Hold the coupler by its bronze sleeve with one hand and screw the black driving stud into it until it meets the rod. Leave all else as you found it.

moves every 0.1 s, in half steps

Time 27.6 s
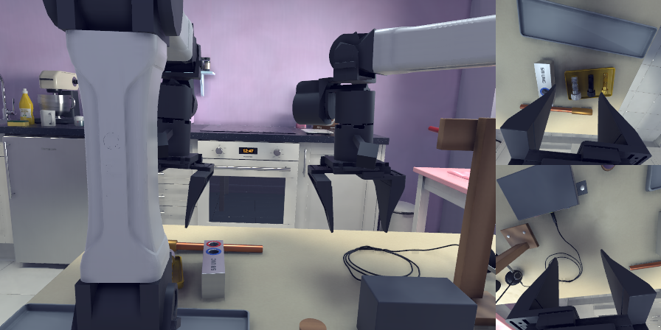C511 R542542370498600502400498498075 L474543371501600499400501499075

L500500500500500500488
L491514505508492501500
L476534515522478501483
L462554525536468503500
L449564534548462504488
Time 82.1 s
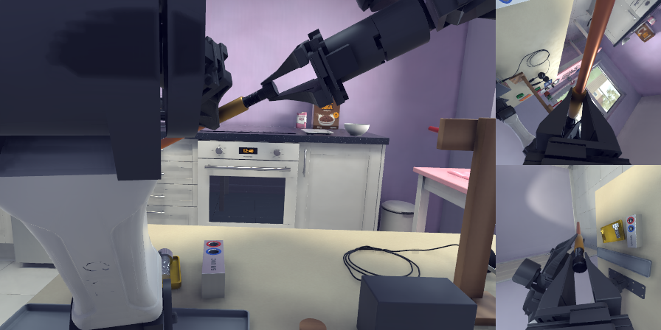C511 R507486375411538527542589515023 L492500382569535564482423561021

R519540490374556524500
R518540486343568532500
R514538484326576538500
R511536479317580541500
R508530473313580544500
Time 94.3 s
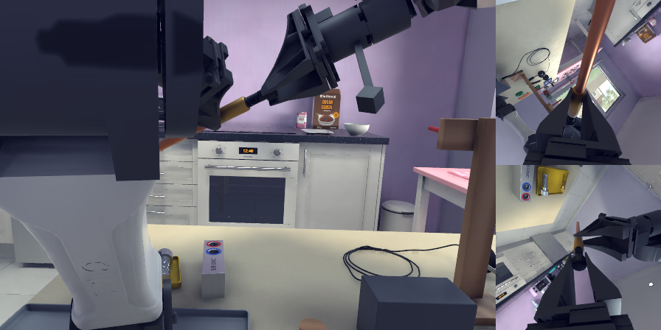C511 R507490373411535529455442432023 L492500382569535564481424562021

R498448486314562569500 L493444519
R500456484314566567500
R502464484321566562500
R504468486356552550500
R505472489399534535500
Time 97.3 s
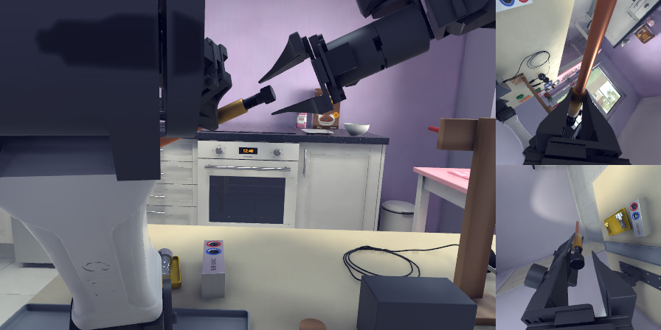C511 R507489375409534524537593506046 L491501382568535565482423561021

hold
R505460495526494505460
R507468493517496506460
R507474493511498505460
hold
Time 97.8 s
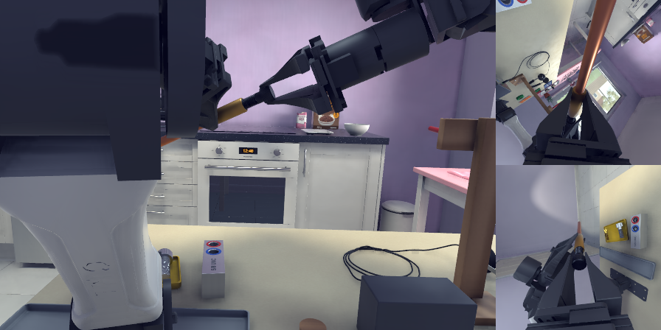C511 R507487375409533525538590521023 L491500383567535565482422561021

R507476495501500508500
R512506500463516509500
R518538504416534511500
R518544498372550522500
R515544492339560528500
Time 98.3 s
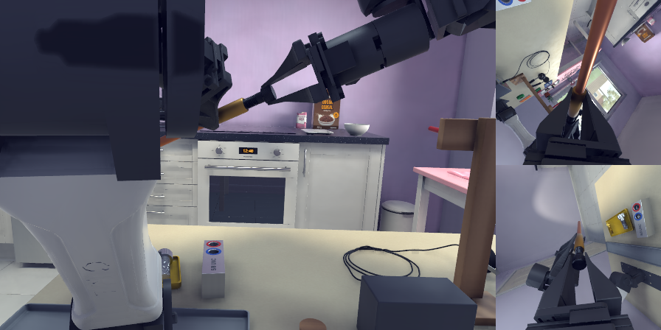C511 R507488376409532525531595492023 L492500382568535564483422561021

R510542485320566533500
R507540479310570536500
R503534474307570540500
R502526472305570541500
R493512473304566547500
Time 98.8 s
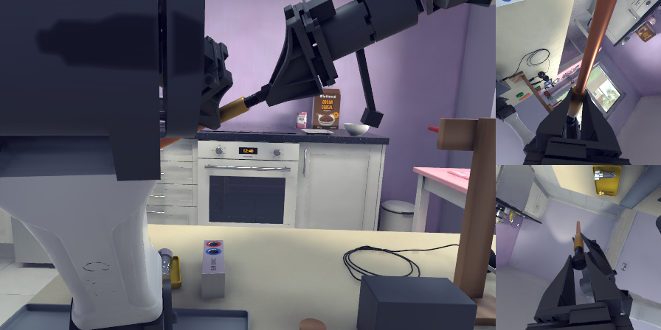C511 R508489375409533527492548413023 L492500382569534564482423561021

R487498474306562554500
R487494474307562556500
R487490474307560556500
R491472475309558560500
R493456475310556562500
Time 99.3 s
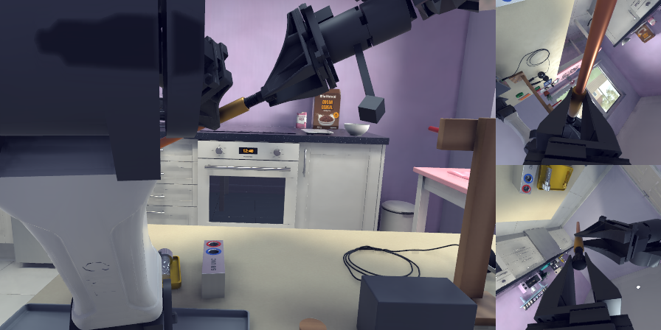C511 R507490374410533528458450424023 L492500382569535564481423561021

R495450479310556566500
R496446483312558567500
R500454482312562565500
R502464482319562559500
R504468484355548548500
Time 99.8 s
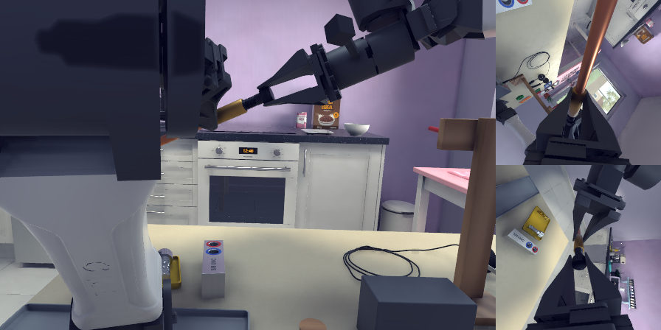C511 R506490372410532529472406517023 L491501383567536565482422561021

R505470489399532535500
hold
hold
R511480493482500512523
R515490494495492507500 L502442514
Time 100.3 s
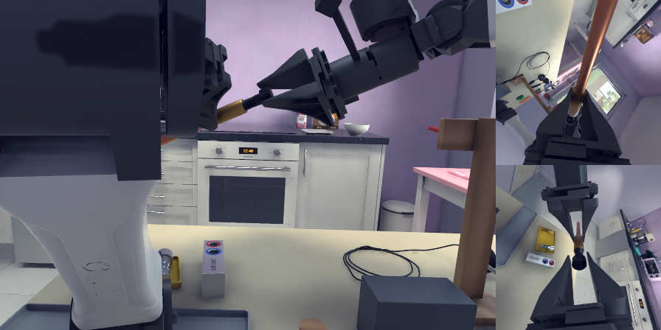C511 R506489373410533528484415550040 L491501383567536565482423561021

R517516492531476492500
R517542494574462473500
R519548507616450459500
R516544516648444450500
R509528521668436447500
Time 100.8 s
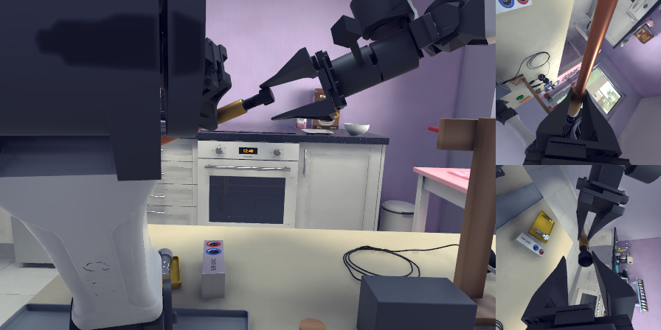C511 R508492373409534526466406506046 L491501383567536565482423561021

R507522521676432446500
R505520525683430445500
R504516529687432443500
R501512526687432441500
R499502526689434444500
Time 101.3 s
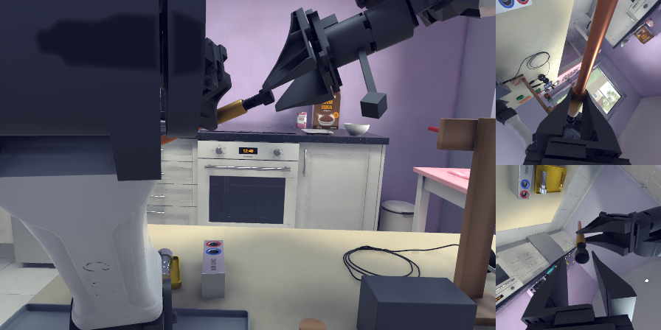C511 R508491375409532526462458417046 L491501383567536565482423561021

R499482526692438448500
R499462524694440452500
R497450520695440455500
R498440512699440455500
R499438504701440457500
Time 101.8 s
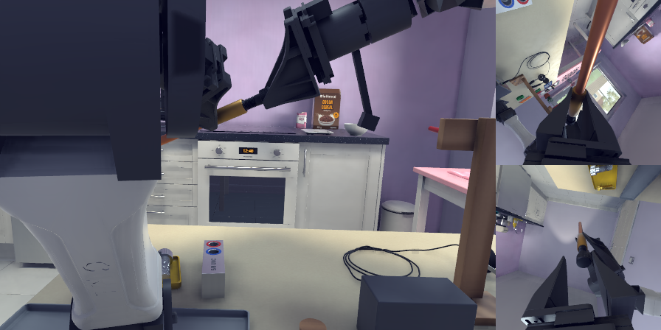C511 R507489377408531525497556417046 L491501383567536565482423561021

R501440496701440457500
R501452490699438457500
R502464486689440456500
R502470486652452465500
R502468488608466478500
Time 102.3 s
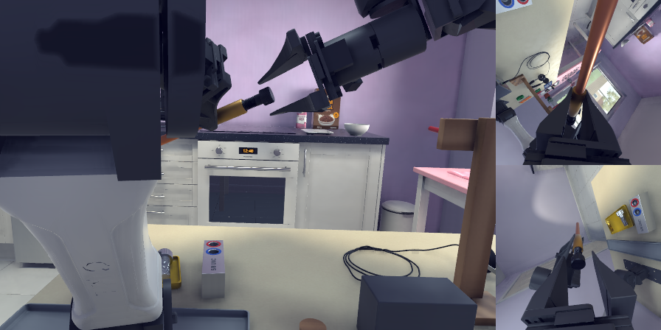C511 R507489376409533524535594500046 L491501383567536565482423561021

hold
R501458492542488501500
hold
hold
R507476493511498505460
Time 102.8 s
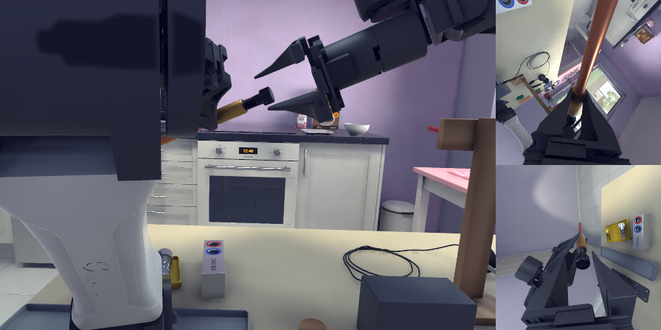C511 R506487375408532524537590521044 L491501383567536565482423561021

R507478493509500505460
R507478493507500505467
hold
R507476493499502508500
R511504495461516509500
R514532500414534511500
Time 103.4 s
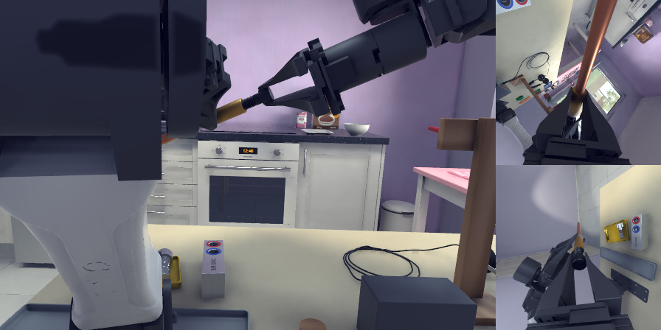C511 R506488376409532525537591517023 L491500383567536565483422560021

R515540496370550522500
R515540494339560528500
R511538489320566533500
R508536483312570536500
R505532476307570540500
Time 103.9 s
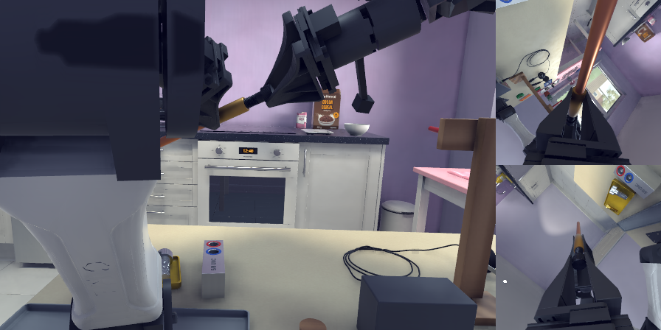C511 R507489376409533525511578438023 L492500382569534564482423561021

R501524474305568543500
R495510473306566550500
R489496474308562554500
R487492474307562556500
R489486474307560556500
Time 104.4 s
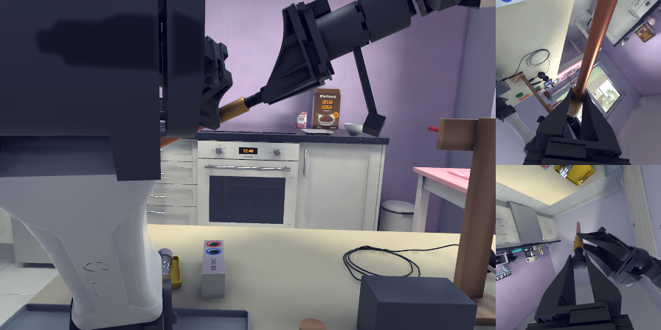C511 R507491375409532528468489406023 L492500382569534564482423561021

R491472475307558560500
R493456475309556562500
R494450481310556566500
R496448483312558567500
R498456484310562564500
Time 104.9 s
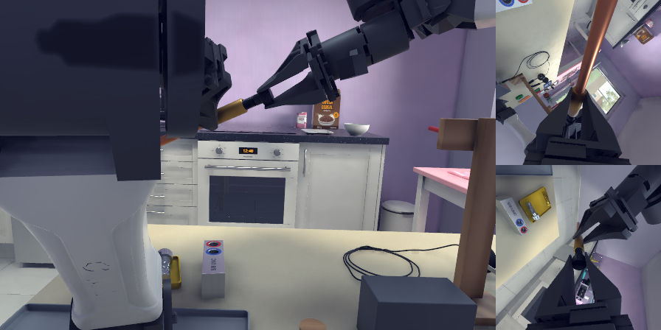C511 R506490374410532528461411476023 L491501383567535565482423561021

R502464482319562559500
R502470484355548548500
R504472488399532535500
hold
hold
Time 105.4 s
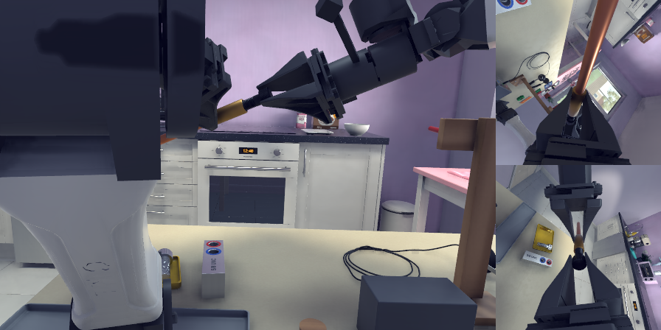C511 R506489372410532528483413546023 L491500383567536565483422560021

R511480493482502512523 L502442514529506508500
R515490494495494509500
R517516494531478492500
R517540494574462473500
R517542506618452459500
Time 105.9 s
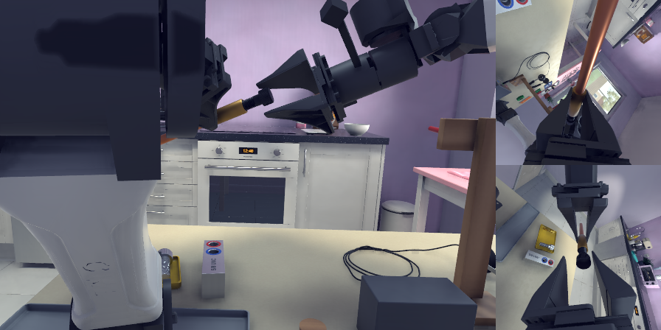C511 R507492372409533525478410538046 L491501383567536565483422560021

R516540518650444451500
R509526521668438447500 L502442514
R507524523679432444500
R507520525685432443500
R506516529687434443500
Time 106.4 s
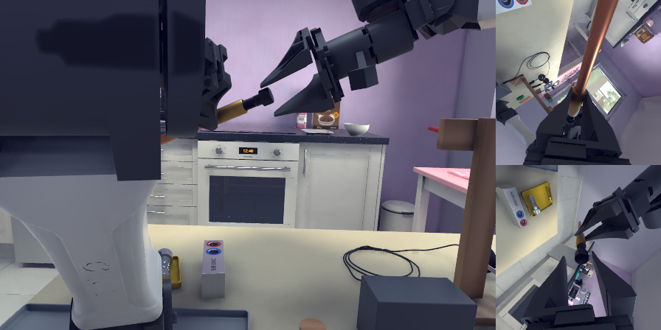C511 R508491375409532526459426447046 L491501383567536565483422561021

R501510526689434442500
R499500526691434444500
R497480526692438448500
R497460526696442453500
R497450520698442453500
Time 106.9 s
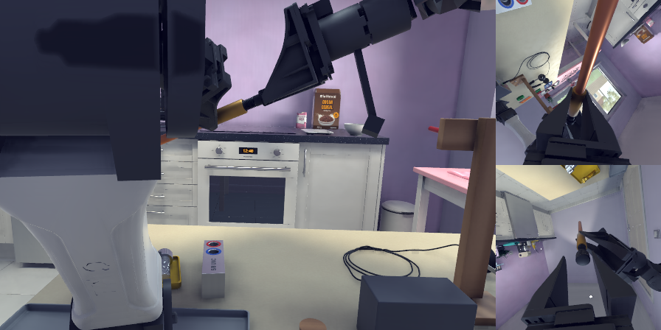C511 R507490377408530526479519404046 L491501383567536565483422561021

R496442512699442455500
R498438502701442457500
R501442494701442457500
R501452490699440455500
R502464486691442456500
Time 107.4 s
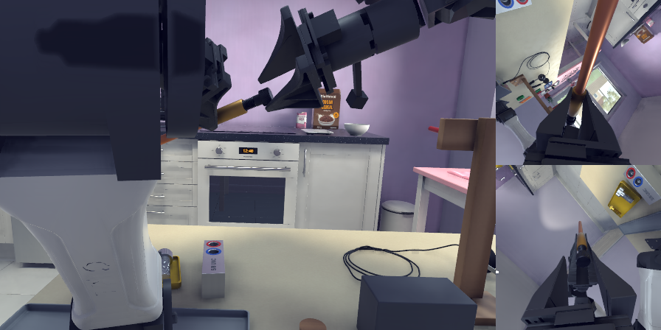C511 R506487376408530524522592466046 L491501383567536565483422561021

R502470488654454465500
hold
hold
hold
R505460493526494505460
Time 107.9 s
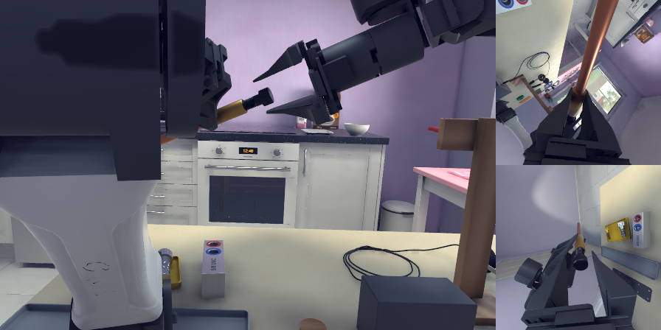C511 R505487376408532524537591519045 L491501383567536565483422561021

R507468493517498506460
R507472493511498505465
R505466491511498507500
R507472493503502508500
R510504497463516509500
R514534500416532513500
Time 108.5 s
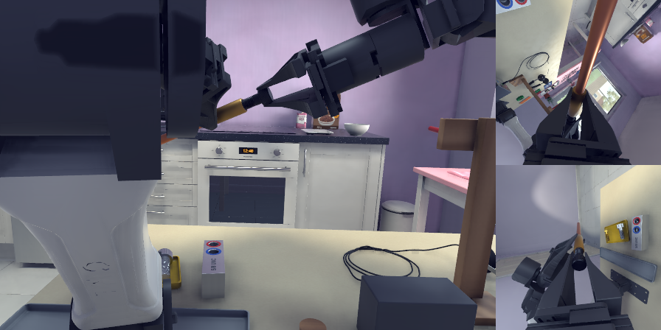C511 R506488376409532525537591520023 L491500383567535565483422560021

R514542498370548522500
R515542494339558530500
R511540489320566533500
R509538481310568538500
R505532476307568540500
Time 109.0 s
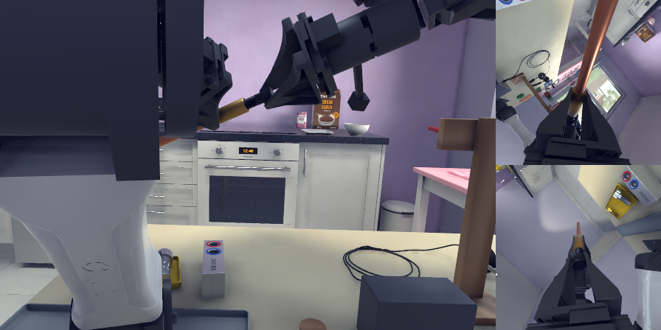C511 R507490376409532525515583447023 L492500382568535564482423561021

R501526474305566543500
R495510473304564549500
R487498474306560554500
R485496474306560554500
R485496474306558554500
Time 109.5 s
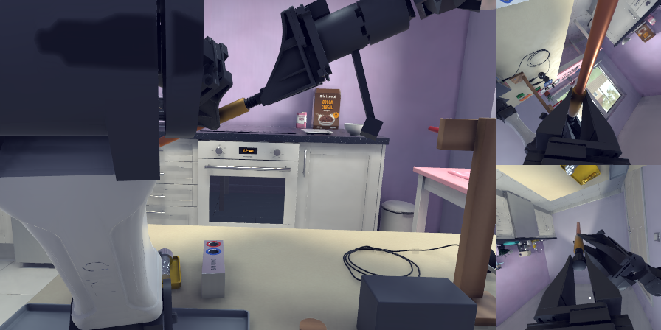C511 R507491375409531527471499404023 L492500382569535564482423561021

R491478475307556558500
R495458475309554562500
R495450479308556566500
R496448481310556566500
R500454482310560564500
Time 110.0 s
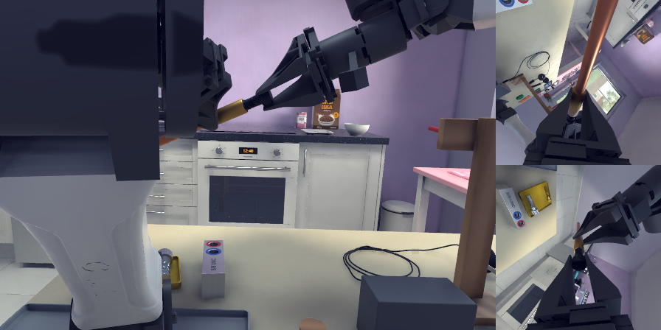C511 R506491374409531528460415465023 L491501383567536565482423561021

R502464482317558559500
R502468486355546548500
R503470490399532535500
L502442514529506506500
hold
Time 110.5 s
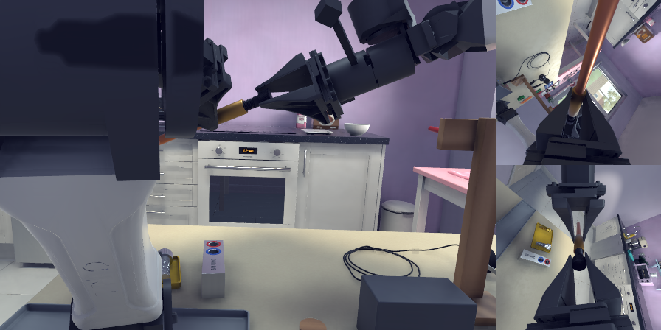C511 R505490373409532528483412544023 L491501383567536565483422561021

hold
R511480493491500511523
R515490494499492506500 L502442514529506506500
R517518494534478490500
R517542494574462471500
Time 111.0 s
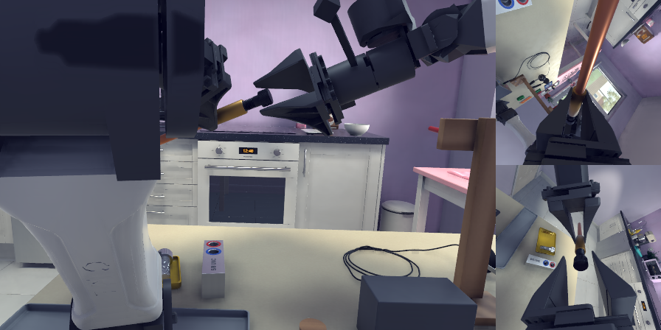C511 R506490372409532526484414549046 L491501383567536565483422561021

R519548507618452457500
R518544516650444449500
R511528522670436447500
R507524521679432444500
R507520525685432443500
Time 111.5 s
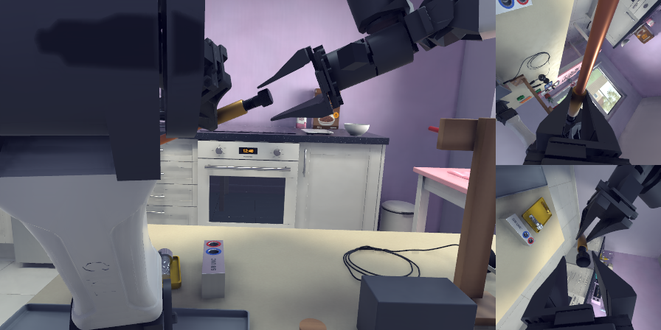C511 R507492374409532526461411475046 L491501383567536565483422561021

R506516529687434443500
R503508527689434444500
R499496526691436444500
R499476526692438448500
R497458524696442453500
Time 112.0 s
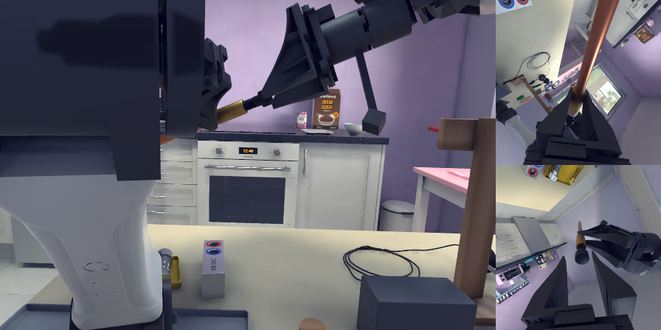C511 R507491376408530526469488405046 L491501383567536565483422561021

R497450520697442455500
R496442512699442455500
R498440504699442457500
R499442496699442457500
R501452490699442455500
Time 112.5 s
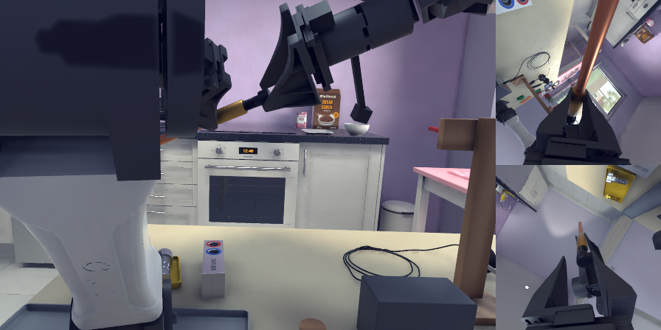C511 R506488377408530524509579439046 L491501383567536565483422561021

R502466486691442456500
R504472486654454465500
hold
hold
hold
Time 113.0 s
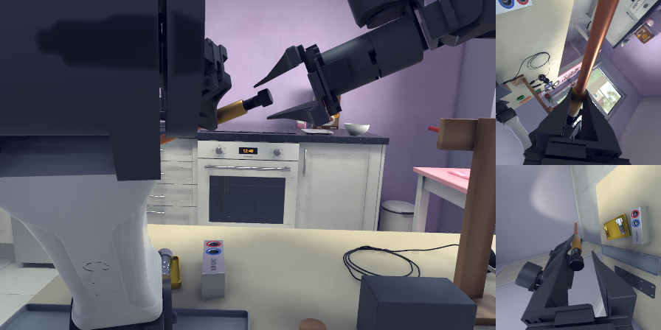C511 R506490376409533524537592514046 L491501383567536565483422561021

R505458493526494505460
R507466493517498506460
R507472493511498505469
hold
R507474493501502508500
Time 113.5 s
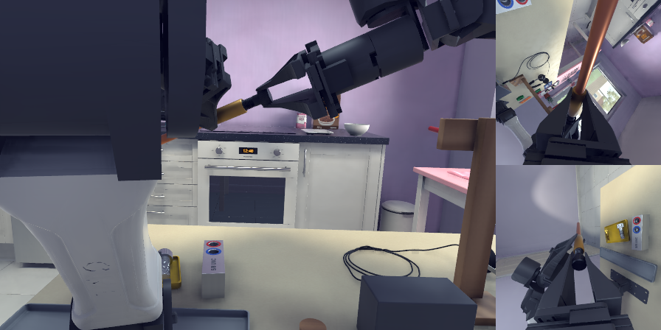C511 R505488376409532524537590521023 L491500383567536565483422560021

R512506500463516509500
R518536502416534513500
R518546498372548522500
R517546492339558528500
R512544487318564533500
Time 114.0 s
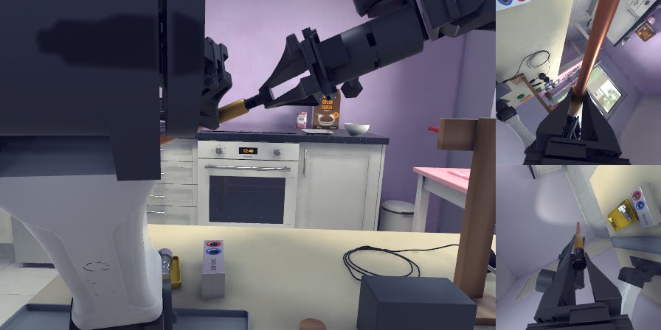C511 R506489376408531525525594475023 L492500382568535564483422560021

R509542481308568536500 L498444516
R505536476304568537500
R502530472303566541500
R493514473304562547500
R487502474306560552500
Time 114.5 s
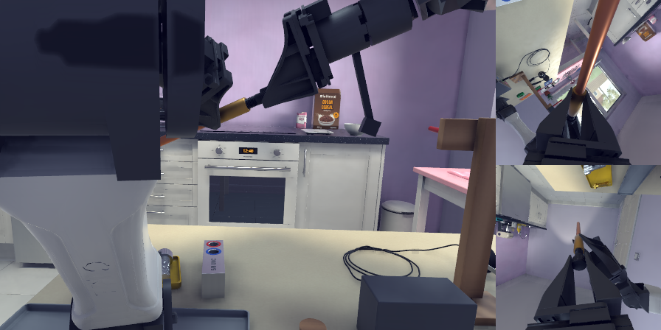C511 R507491376409531526483530406023 L492500382569534564482423561021

R485502474306560552500
R485500474304558551500
R489480474305556556500
R493460475307554560500
R495452479308554564500
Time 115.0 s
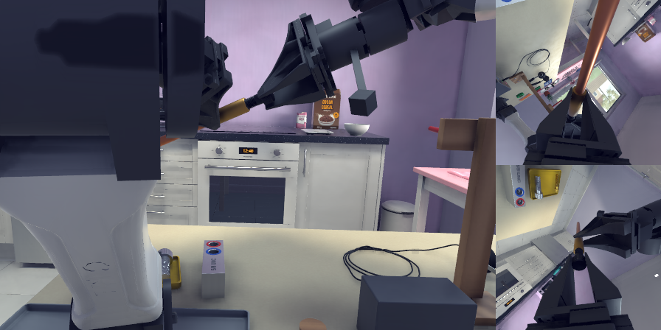C511 R506491374409531528458434438023 L492500382569535564482423561021

R494450483308556564500
R498458482308558564500
R500466482317558559500
R502470484355546548500
R503472490399532533500
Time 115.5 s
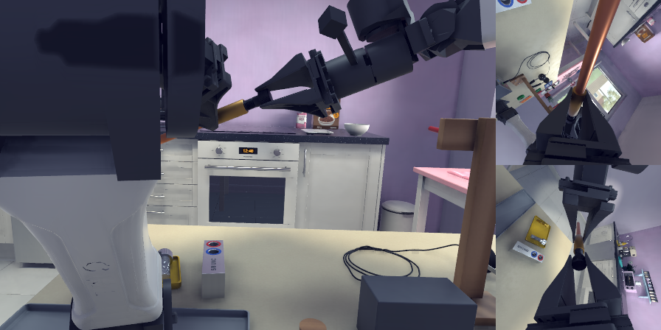C511 R505490373409531528479408532023 L491500382568535565483422560021

hold
hold
R509480493482502512523
R513490494495496505500
R515518492532480488500
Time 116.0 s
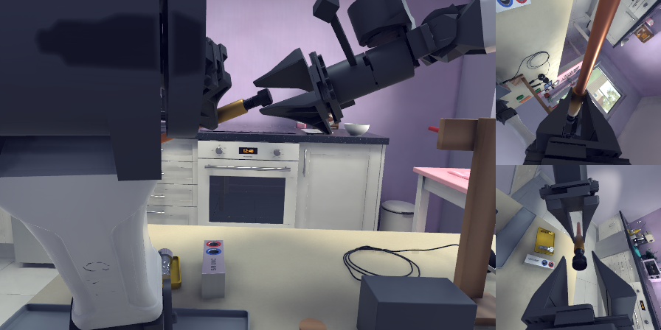C511 R505490373409532527485414549046 L491500383568535565483422560021

R517544492575464469500
R520548503617452457500
R520544517648444448500
R513530522668438445500
R507526521677432444500
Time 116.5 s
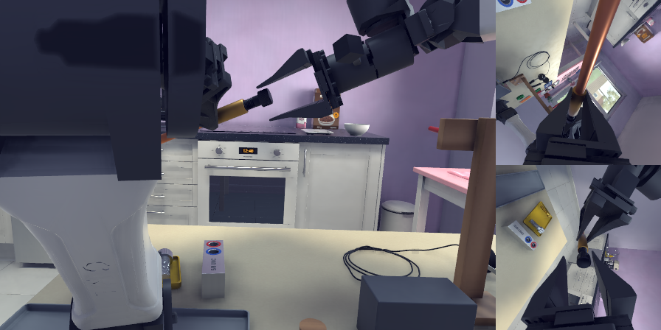C511 R507492373409533526463408485046 L491500383568535565483422561021

R507522525683432443500
R506518529685432443500
R503510527687434441500
R501498524689434444500
R499478524692438448500
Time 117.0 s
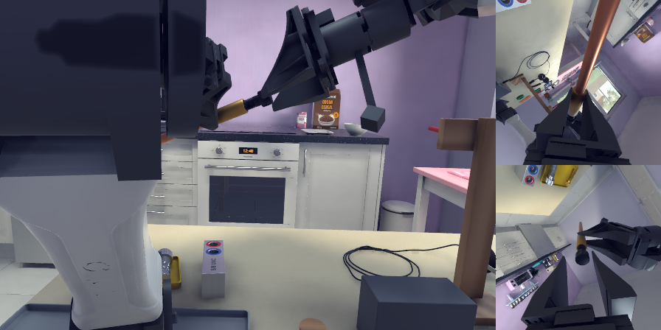C511 R507491376409531526466478408046 L491500383568535565483422561021

R499460524696442453500
R499450520697442455500
R498442514699442455500
R499438504699442457500
R498438498701442457500
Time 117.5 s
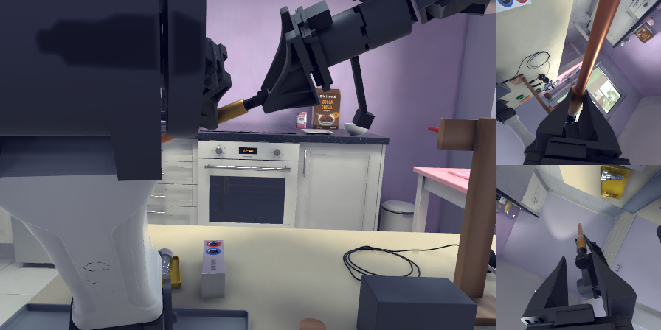C511 R506489377408531525505572431046 L491500383568535565483422561021

R499450492699440455500
R500466486689440456500
R502472488652452465500
R501470490608468478500
R501462490570480491500
